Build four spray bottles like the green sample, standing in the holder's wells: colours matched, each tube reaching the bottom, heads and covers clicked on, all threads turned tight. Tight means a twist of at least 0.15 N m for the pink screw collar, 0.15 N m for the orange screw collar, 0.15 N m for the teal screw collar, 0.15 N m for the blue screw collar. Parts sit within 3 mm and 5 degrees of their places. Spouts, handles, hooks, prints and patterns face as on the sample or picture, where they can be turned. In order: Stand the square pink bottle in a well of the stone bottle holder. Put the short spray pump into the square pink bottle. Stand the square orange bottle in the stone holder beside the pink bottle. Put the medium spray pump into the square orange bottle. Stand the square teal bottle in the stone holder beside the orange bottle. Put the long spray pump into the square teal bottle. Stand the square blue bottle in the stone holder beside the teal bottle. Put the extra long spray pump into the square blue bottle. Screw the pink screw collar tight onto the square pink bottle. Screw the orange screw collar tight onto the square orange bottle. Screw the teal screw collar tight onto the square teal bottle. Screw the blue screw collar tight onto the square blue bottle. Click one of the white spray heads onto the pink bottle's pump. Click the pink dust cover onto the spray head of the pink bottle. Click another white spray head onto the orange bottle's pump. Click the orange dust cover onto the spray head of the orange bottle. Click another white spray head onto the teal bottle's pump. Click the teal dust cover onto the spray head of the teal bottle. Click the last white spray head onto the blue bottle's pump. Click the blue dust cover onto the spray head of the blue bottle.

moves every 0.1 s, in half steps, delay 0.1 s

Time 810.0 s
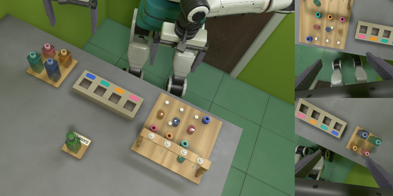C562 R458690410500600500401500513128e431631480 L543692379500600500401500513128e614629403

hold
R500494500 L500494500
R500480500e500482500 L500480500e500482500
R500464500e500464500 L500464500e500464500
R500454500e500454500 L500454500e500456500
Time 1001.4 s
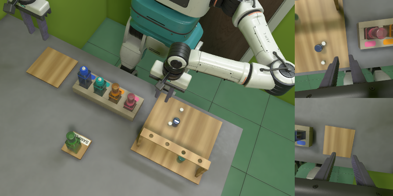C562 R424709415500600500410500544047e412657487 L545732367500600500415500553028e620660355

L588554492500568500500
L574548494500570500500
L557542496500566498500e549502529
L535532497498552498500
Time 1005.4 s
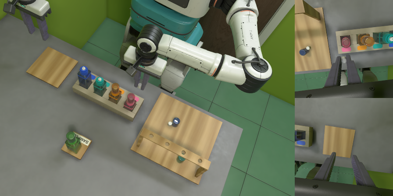C562 R424709415500600500410500544047e412657487 L516717373500600500407500537015e590654351

L422474511500464500500
L422476511500464502500
L422476511498466502500
L426478510498466502500
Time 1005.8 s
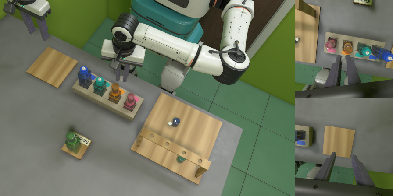C562 R424709415500600500410500544047e412657487 L497711376501600500400501507015e568649356

L432482511500464502500
L442488508500464502500
L453496506500464502500
L467504504500470502500
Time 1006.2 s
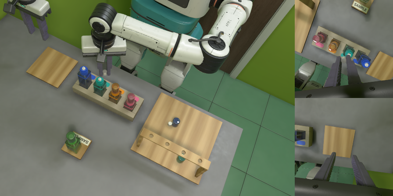C562 R424709415500600500410500544047e412657487 L485708378501600500402501483015e559647360

L484508502500478502500
L494508501500486500500
hold
hold
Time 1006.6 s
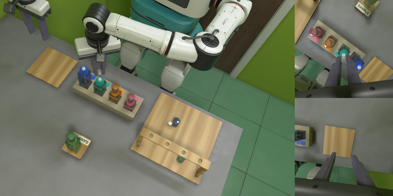C562 R424709415500600500410500544047e412657487 L481709379500600500405500468015e554647363

hold
hold
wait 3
L500510500
L500520502
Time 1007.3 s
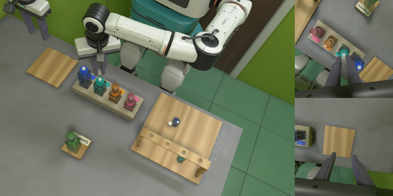C562 R424709415500600500410500544047e412657487 L481709379500600500405500468015e555647363

L500530502
L500532500
L500528500
L500522500
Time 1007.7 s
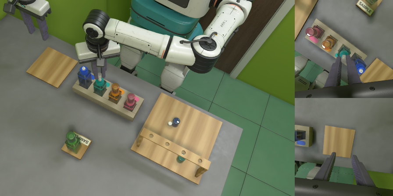C562 R424709415500600500410500544047e412657487 L481716379500600500405500468015e554651362

L500516500
L500512500
L500510500
hold
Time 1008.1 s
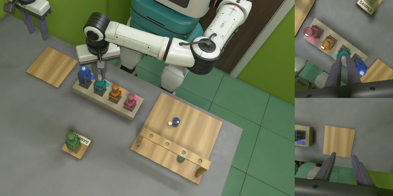C562 R424709415500600500410500544047e412657487 L481718379500600500405500468015e555652362

L500508500500500500500
hold
hold
L500518500
L500526500
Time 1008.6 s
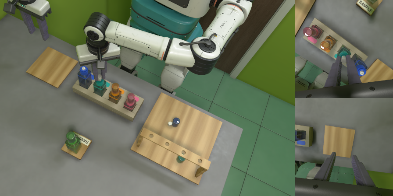C562 R424709415500600500410500544047e412657487 L481719379500600500405500468015e555652362

L502530498
L500532498
L500526498
L500524498
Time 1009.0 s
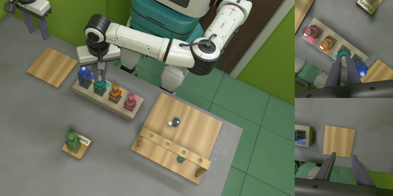C562 R425709415500600500410500544047e412657487 L481720379499600500405499468015e555653362

L500514498
L500502498
L500500498
hold
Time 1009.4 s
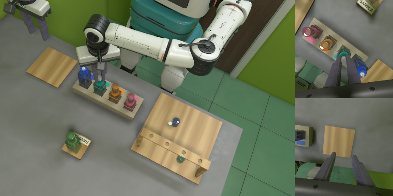C562 R424709415500600500410500544047e412658487 L481720379500600500405500468015e555653362

hold
hold
L500500500500500500510
hold
hold
